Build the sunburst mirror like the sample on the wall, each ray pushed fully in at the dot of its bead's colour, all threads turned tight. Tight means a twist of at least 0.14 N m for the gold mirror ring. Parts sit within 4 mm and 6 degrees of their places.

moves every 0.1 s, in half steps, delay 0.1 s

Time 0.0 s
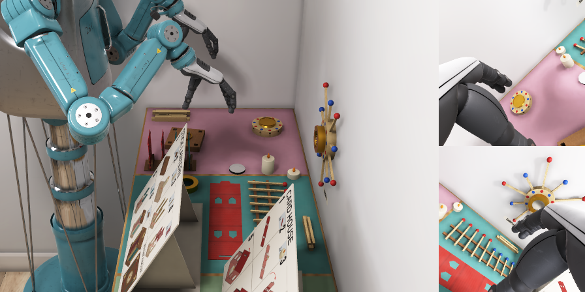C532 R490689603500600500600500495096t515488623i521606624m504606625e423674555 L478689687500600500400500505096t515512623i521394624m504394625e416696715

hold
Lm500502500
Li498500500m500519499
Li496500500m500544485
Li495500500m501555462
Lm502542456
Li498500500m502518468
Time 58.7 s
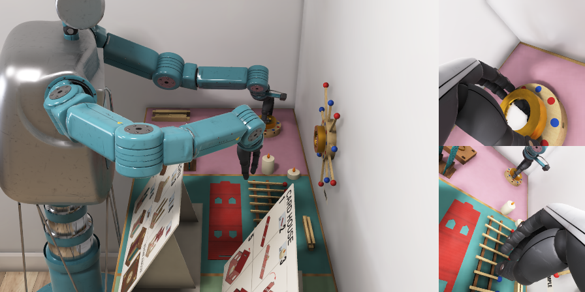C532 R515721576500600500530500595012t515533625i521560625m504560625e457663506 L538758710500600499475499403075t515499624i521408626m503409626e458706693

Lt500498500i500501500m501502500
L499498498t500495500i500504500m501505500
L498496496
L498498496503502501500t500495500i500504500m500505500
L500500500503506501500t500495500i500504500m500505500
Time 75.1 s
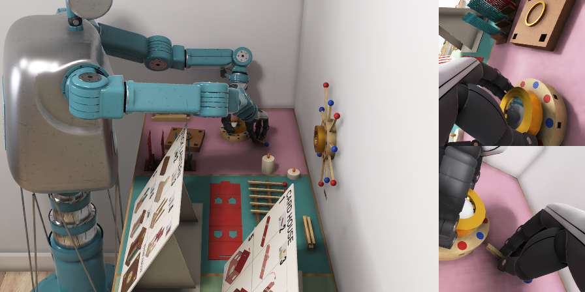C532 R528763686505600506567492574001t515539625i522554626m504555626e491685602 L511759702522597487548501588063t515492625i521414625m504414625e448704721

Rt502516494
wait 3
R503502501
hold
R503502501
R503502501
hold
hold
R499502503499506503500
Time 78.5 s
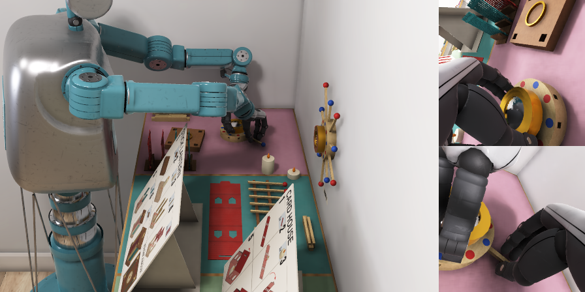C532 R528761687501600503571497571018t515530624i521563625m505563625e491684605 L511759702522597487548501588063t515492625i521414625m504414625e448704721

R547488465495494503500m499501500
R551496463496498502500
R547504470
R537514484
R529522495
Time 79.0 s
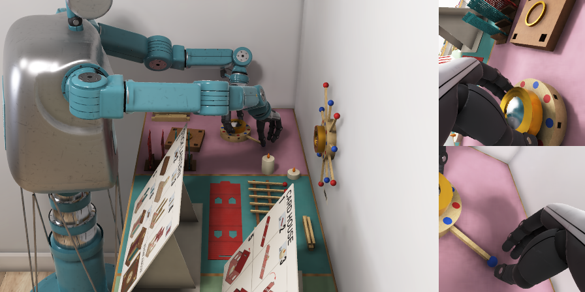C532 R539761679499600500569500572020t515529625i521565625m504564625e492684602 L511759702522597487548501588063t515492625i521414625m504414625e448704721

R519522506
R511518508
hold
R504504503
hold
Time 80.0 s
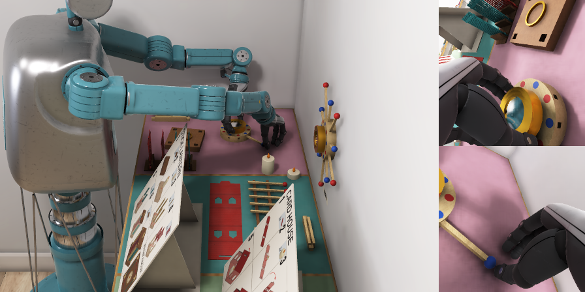C532 R540764681500600500569500573020t514529625i521565625m504564625e490688606 L511759702522597487548501588063t515492625i521414625m504414625e448704721

R491500512
R487500514t502500500
R486500517t504500500
R485502518t506500500
R483502519t509501500
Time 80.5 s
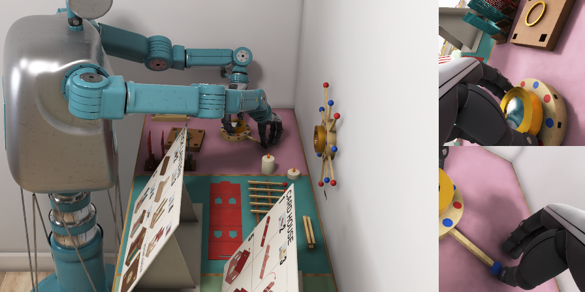C532 R538764683500600500569500573021t509528624i521565625m504564625e489688607 L512759702522597487548501588063t515492625i521414625m504414625e448704721

R480500522t511501500
R480500522t512502500
R481500519t513502500e496492514
R488500516t513502500
Rt513503500
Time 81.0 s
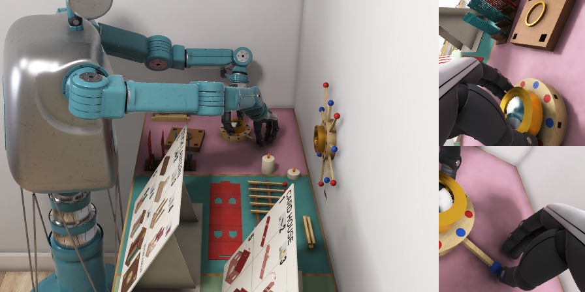C532 R535764686500600500569500573021t511528624i521565625m504564625e489686609 L511759702522597487548501588063t515492625i521414625m504414625e448703721

R491502512t514503500
Rt515503500
Rt516503500
R488502516t516503500
R485502518t517503499
Rt517504499
Rt518504499
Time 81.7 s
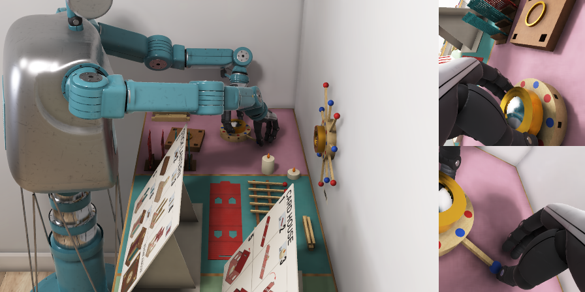C532 R535764686501600499569500573020t512529624i521565625m504564625e489686609 L512759702522597487548501588063t515492625i521414625m504414625e448703721

Rt518504499
Rt519504499
R486502517t512505500i500498500m500498500
R498500505t506503500i500499500m501500500 L500512500
R512498493t505509498i500495499m500498499 L500506500
R518480488t505516495i499490497m500495498 L500502500
R518458483500500500500t504520493i499488496m500493498 L500494500500500500500
R510436472499498498500 L500484500500496500500
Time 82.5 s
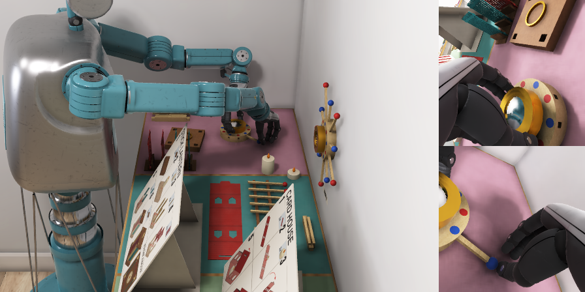C532 R538761684500600500568500573003t516541621i521557623m504560624e490684606 L511759702522597488548500588063t515492625i521414625m504414625e447704721

R500428454497494499500t501508497i500495498m500497499e524438439 L500476500500490500500
R492440427496488500500t499488504i501506502m500504502e523440417 L499482498500482500500
R487464405496482500500t499490504i500504502m500503502e517456397 L499490498500472500500
R487476393496480500500t499489504i500504502m500503502e509466390 L499498498500466500500
R486478391495480498500e500470395 L499500498499462498500
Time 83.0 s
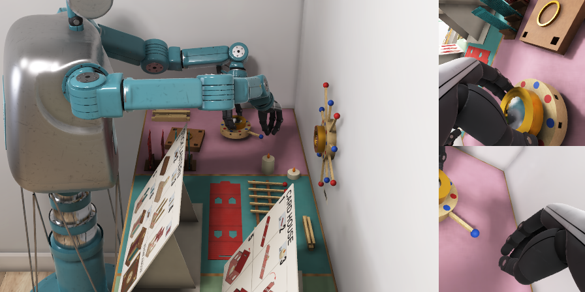C532 R536747666501600498561501580007t515537623i521559625m504560625e495671583 L512755702524597492533500594063t515492625i521414625m504414625e441711726

R486484391493478499500 L499500498497462499500
R488488390494478501500 L499498498498462501500
R493494387495476503500 L499500498500462500500
R495498387495476503500 L499500498500462500500
R496506388495476503500 L499498498500462500500
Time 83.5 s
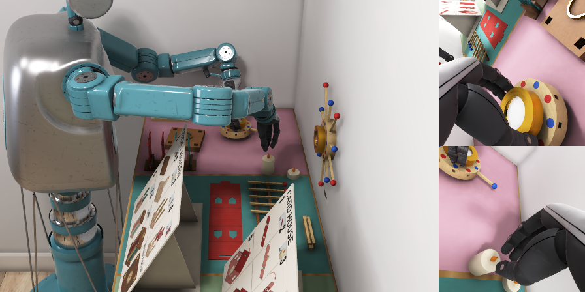C532 R534743637503600493543505590011t515534624i521560625m504560625e490669557 L511755702525597500498500600063t515492625i521414625m504414625e432720728

R497508390495476503500e469512426 L499498498500462500500
R497512390494476506500e466510434 L499500498500464500500
R497514390494476506500 L501500497499464498500
R495518391496476505500 L501498497499462498500
R496522393496478505500 L501500497500462500500
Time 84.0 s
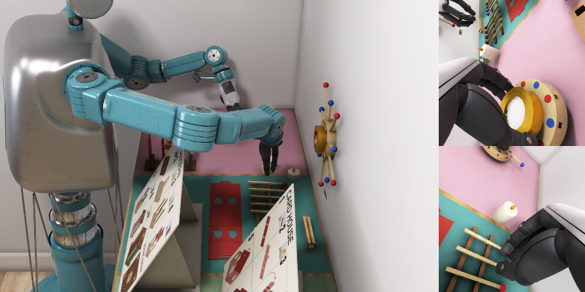C532 R532745608501599490523510597012t515534624i521560625m504560625e481673539 L511755702524597509464501593063t515492625i521414625m504414625e426726728

R495524395496478505500 L501498497500464500500
R496524402496480502500 L501500497500468500500
R495522412496482502500e480506477 L500498500500472500500
R495520423497484504500e488502486 L500500500500476500500
R497522440497488504500 L500506500500482500500
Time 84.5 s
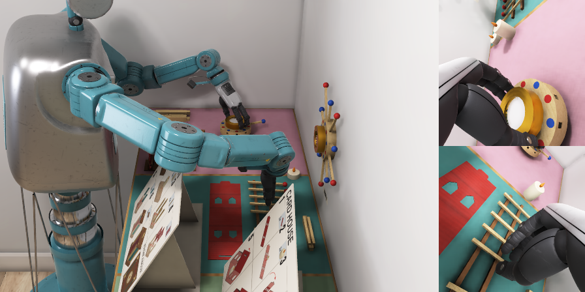C532 R530751582500599487504513599012t515534624i521560625m504560625e474676531 L511755702520597516438500578063t515492625i521414625m504414625e422730726

R497528456496490502500 L499512498500486500500
R498528476 L499516498
R500526491 L500516500
R502516499 L500512500500500500500
hold
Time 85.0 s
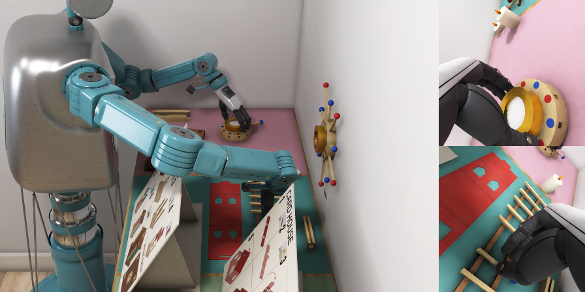C532 R530758574500599486498514599012t515534624i521560625m504560625e474679531 L511759702519597517431500573063t515492625i521414625m504414625e421732724

Lt502478497
hold
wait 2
R497498499
hold
hold
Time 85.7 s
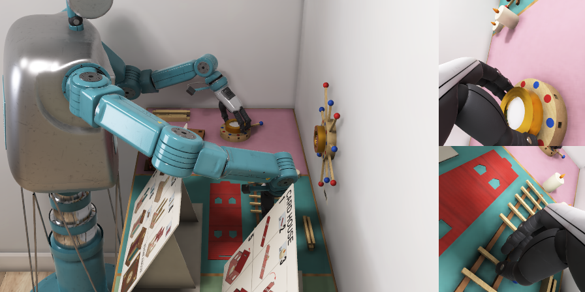C532 R530758574500599486498514599012t515534624i521560625m504560625e474679531 L511759702519597517431500573063t515492624i521414625m504414625e421732724

hold
R498516501 Lt501489500i500507500m500504500
R497530499 L501498502t499500500i500501500m500501500
R497532499 Lt500501500i500499500m500499500
R500524500 Lt500501500i500498500m500498500
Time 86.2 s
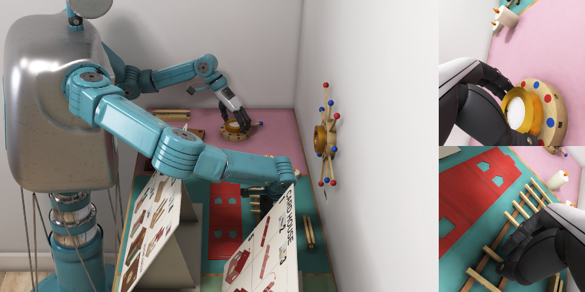C532 R529763574500599486498514599012t515534624i521560625m504560625e474681532 L512759702519597517431500573066t515494624i521413625m504413625e421732724

R500514500 L500498500t500501500i500498500m500497500
L500498500500502500500t500502500i500497500m500497500
L500498500500516500500t500506500i500495500m500496500
L498500501500530500500t500504500i500497500
L499502503500536500500t500502500
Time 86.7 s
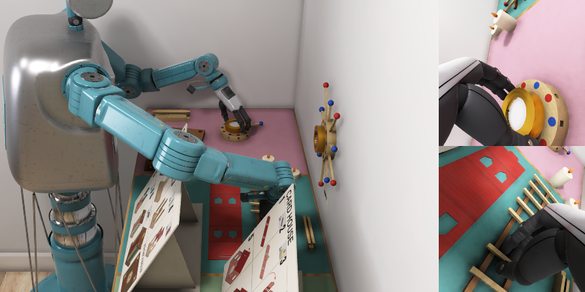C532 R529764574500599486498514599012t515534624i521560625m504560625e475682532 L511758702521597515440500580075t515499624i521408625m504409625e422730726

L499502503500538500500
L501500502500538500500
L500500500500538500500
Rm500501500 L499498503500536500500
Rm500501501 L499500503500536500500
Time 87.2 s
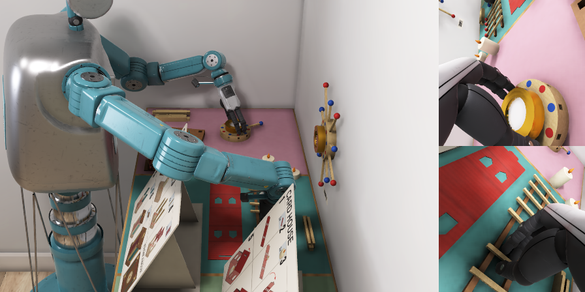C532 R529764574500599486498514599012t515534624i521560625m504560625e475682532 L512758702525597507470500596076t515499624i521408625m504408625e427725729

L499500503500538500500
L500500500500538500500
L500500500500538500500
L501500502500538500500
L501500502500536500500
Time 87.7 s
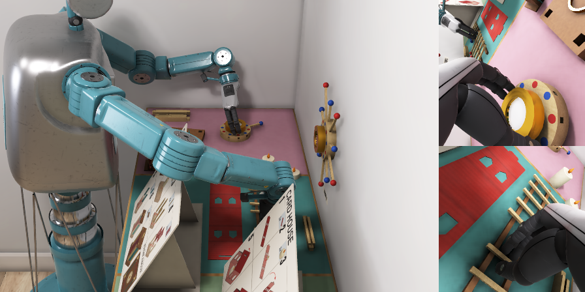C532 R529764574500599486499514599012t515533624i521560625m504561626e475682532 L511758702526597498505501600076t515499624i521408625m504408625e434718728

L501500502502536499500
L501500502503538501500
Rm500500499 L501500502501538502500
L501500502500538500500
L501500502500534500500
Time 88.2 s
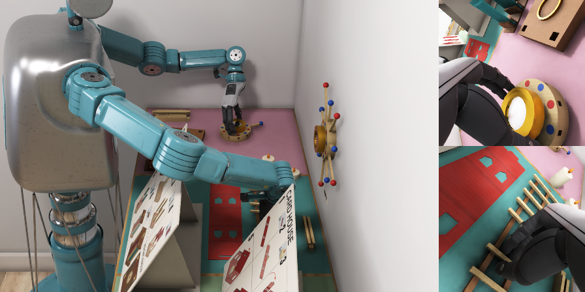C532 R529764574500599486498514599012t515533624i521560625m504561625e475682532 L512758702524597490539500592076t515499624i521408625m504408625e444708724

L500500500502520499500
L500500500502508499500
hold
hold
Rt500503500i500498500m500498500 Lt500497500i500503500m500503500
Rt500505500i500496500m500496500 L502502499499498503500t500494500i500505500m500505500
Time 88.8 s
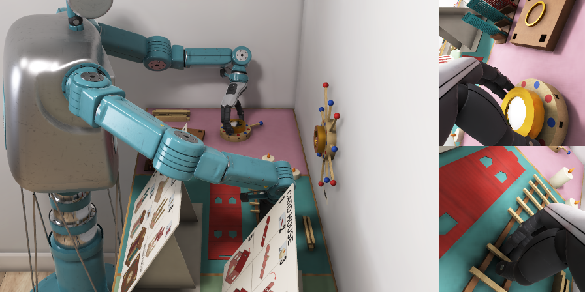C532 R529764574500599486498514599012t515533624i521560625m504561625e475682532 L512758702523597488548499588075t515499624i521408625m504408625e447704722

Li500505500
Rt500505500i500496500m500496500 L502500499500500500500t500495500i500505500m500505500
Rt500504500i500496500m500496500 Lt499500500i500505500m500505500
R500496500t500499500i500501500m500498500 Li500501500m500505500
R500484500t501508497i500496498m500499499 Lt500495500i500503500m500501500
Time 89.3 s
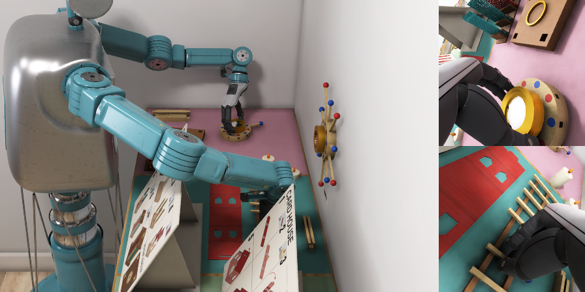C532 R529764574500599486498514599003t515538625i521556626m504556626e475682532 L512759702522597488548500588066t515495624i521414625m504415626e447703721

R500466504t502516494i499491496m500497498 Lt501485500i499507500m500502499
R501450522502504499500 Lt501477499i499513500m501505499
R503442544503508501500t501513495m500496498 L500500500t501476498i499514499m501506499
R505448572504512500500e513476511 L500504500i500515499m500508499
R505462593504516500500i500490497 L500506500
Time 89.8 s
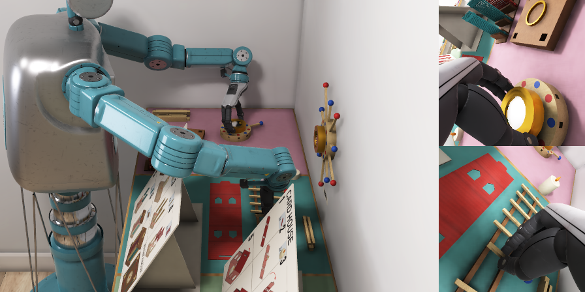C532 R530753580500599487502513599001t515540624i520556625m504556625e475677532 L512759702522597488548500588062t515492625i521414625m504415625e447703721

R505470602504518500500 L500510500
R506474604505518502500 L500514500
R506476604507518501500e533484544 L500516500
R506478604506518499500 L500518500
R505482605504518498500 L500520500
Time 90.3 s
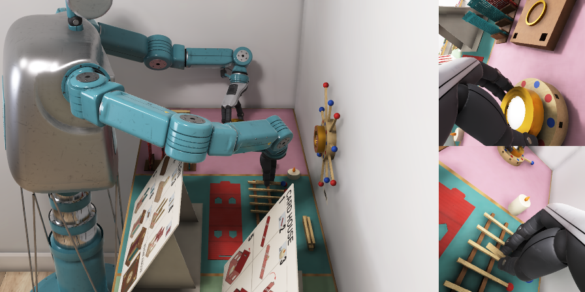C532 R531745608498600492519508598001t515540624i521555625m504556625e483673542 L512759702523597487548501588062t515492625i521415625m503415625e448703721

R504488607504520500500
R504492607506520499500
R504496607505520497500e529482571
R503502606505522497500e528476580
R501506606505522497500t501515495i499490496m501495498e524482585
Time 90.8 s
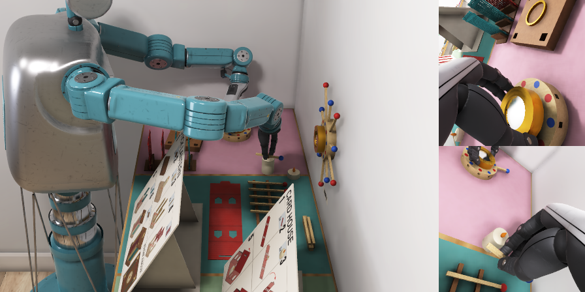C532 R532743636498600496536504593001t515540624i521555625m504556625e491668560 L512759702522597487548501588062t515492624i521415625m503416625e448702720

R500512605505522497500t501517494i499488495e519488590
R498518606507522496500t502519493i499487494m500494497e514494593
R498524604507524496500m500493497e509508591
R497528595507522496500e503518585
R499520560505514497500
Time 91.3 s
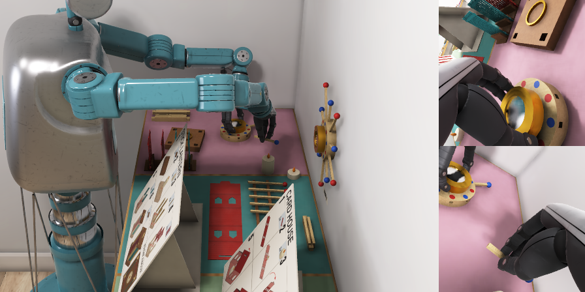C532 R532747664501600501554498584000t515540624i520555625m504556625e495669585 L512759702522597487548501588062t515492624i521415625m503416625e448703721

hold
R503502501t502515494i500489496m500495498
Rt501512496i500491497m500496498
Rt501512495
hold
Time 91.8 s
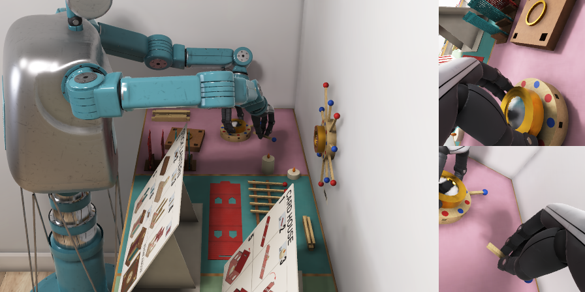C532 R532749669502600503557496582001t515540624i521555625m504556625e495670587 L512759702522597487548501588062t515492624i521415625m503416625e448703721

R504502498
R504504500
R504504500
hold
hold
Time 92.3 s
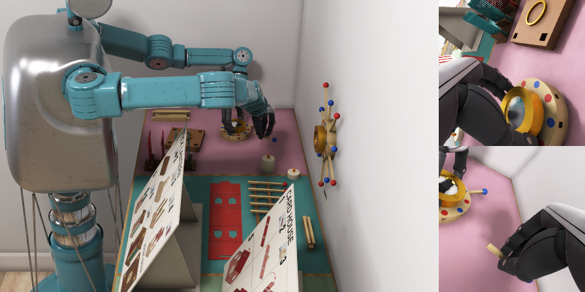C532 R532749669502600503557496582001t515540624i521555625m504556625e495670587 L512759702522597487548501588062t515492624i521415625m503416625e448703721

R500516534502508499500
R498530567504516498500
R493538575505518497500t502514495i500490496e490552560
R493540558505514497500t502516494i499489495m501495497e487554548
R493542538504508498500t502518493i499488494m501494497
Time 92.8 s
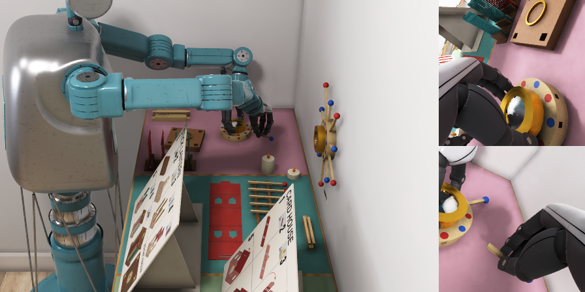C532 R531756682504600505566493575001t515539624i521555625m504556625e493679598 L512759702522597487548501588062t515492624i521415625m503416625e448702721

R493540524t501513496i499492497m500496498
R494534515i500492497
R498524508
R499514503i500491496
hold
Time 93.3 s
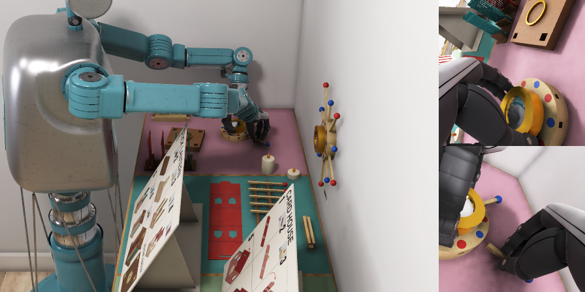C532 R529763686505600506567492574001t515539624i521555625m504556625e491685603 L512759702522597487548501588062t515492624i521415625m503416625e448702720

hold
hold
R499502503498506505500
R494502506497510511500
R493502508
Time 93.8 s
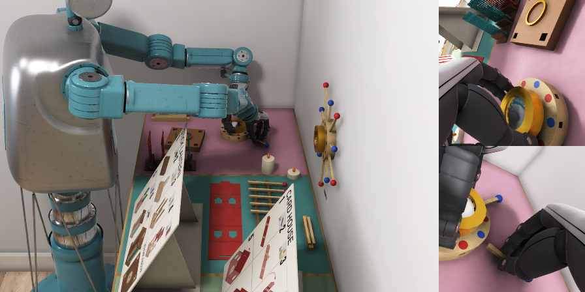C532 R528763687501600505570496572001t515539624i522555625m504556625e491685604 L512759702522597487548501588062t515492624i521415625m503416625e448702720

R497502506
R496502505498500501500
R496502505
R497500506
R497502506
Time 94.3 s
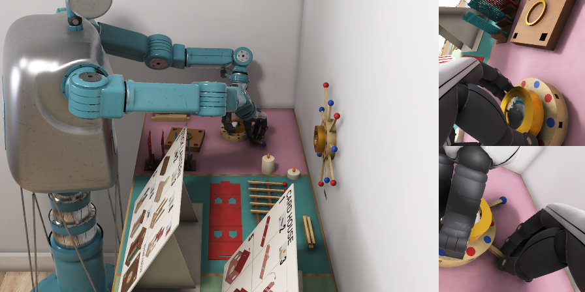C532 R526763688500600504570497571001t515539624i522555625m504556625e490685605 L512759702522597487548501588062t515492624i521415625m503416625e448702720

R497502506
hold
R497502504t503515494i499490496m501495497
Rt503517493i499489496m501494497
R497502504t504519492i498488495m501493497
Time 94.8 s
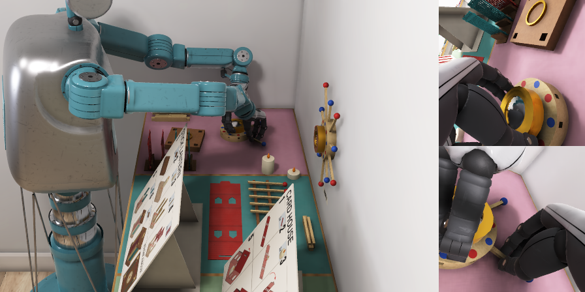C532 R526763688500600504570497571001t514540624i522555625m504556625e490686606 L512759702522597487548501588062t515492624i521415625m503416625e448702720

hold
Rt503514495i499490496m500495498
R501502502t501505499i501497499m500498499
R502502499500500500500t500499500i501500500m500501500
R502502499t500499500i501501500
Rt500498500i501502500m500502500
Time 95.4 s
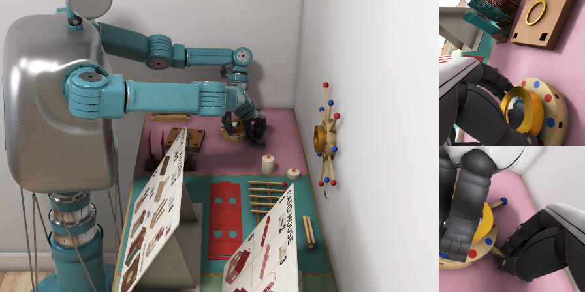C532 R526763688501600504570497571003t514539624i521556625m505557625e490685606 L512759702522597487548501588062t515492624i521415625m503416625e448702720

Rt500498500i501502500m500502500
R504500500t500493500i500506500m500506500
R511492494496498502500t501492500i500507500m500506500
R520482487494496501500i499505500m500504500
R534482475
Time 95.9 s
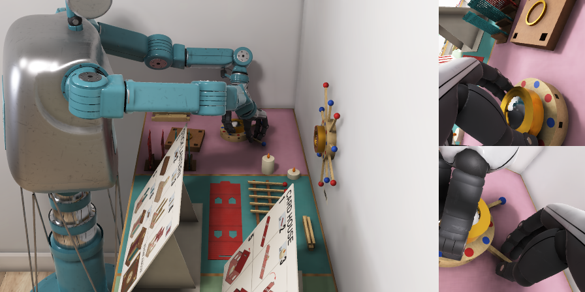C532 R528761687500600501569499572018t515531624i522564625m505564625e491684605 L512759702522597487548501588062t515492624i521415625m503416625e448702720

R546488468498498501500
R552498465498498501500
R547506470e502502492
R537514484
R529518498
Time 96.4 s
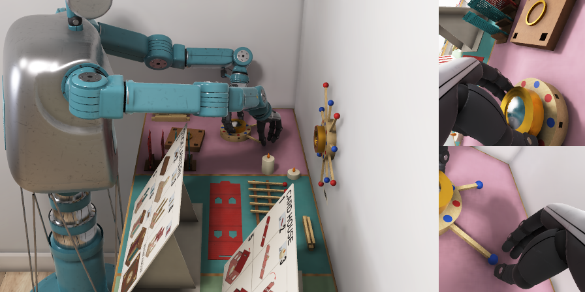C532 R539761679500600500568500573019t515530624i521564625m505564625e491684603 L512759702522597487548501588062t515492624i521415625m503416625e448703721

R517522507
R511518508
hold
R504504503
hold
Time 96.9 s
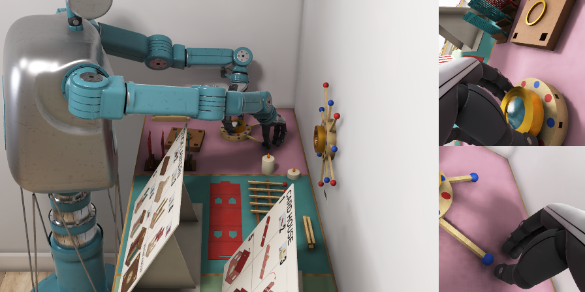C532 R542764680500600500568500573019t515530624i521564625m505564625e490688606 L512759702522597487548501588062t515492624i521415625m503416625e448703721

hold
R498504505
R494504510
R493504513
R491502512
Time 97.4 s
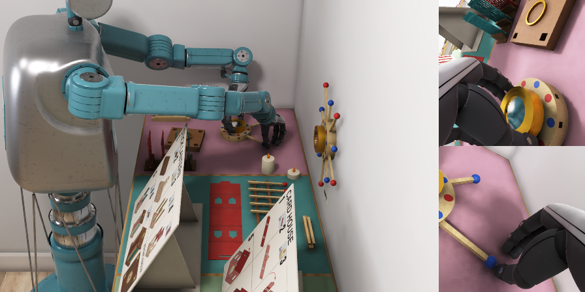C532 R541764682500600500568500573020t515529624i521564625m505564625e489689607 L512759702522597487548501588062t515492624i521415625m503416625e448703721

R489502513
R487500514
R484500516
R483500519t506500500
R481502519t509500501
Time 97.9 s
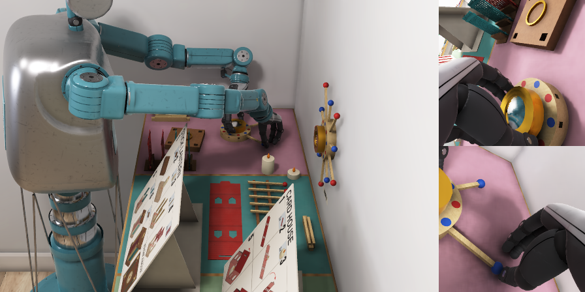C532 R538764684500600500569500573021t507528624i521564625m505564625e489688608 L512759702522597487548501588062t515492624i521415625m503416625e448703721

R478502523t512501501
R478502523t514502501
R480500522t516503500
R485500518t517503500
Rt517504500
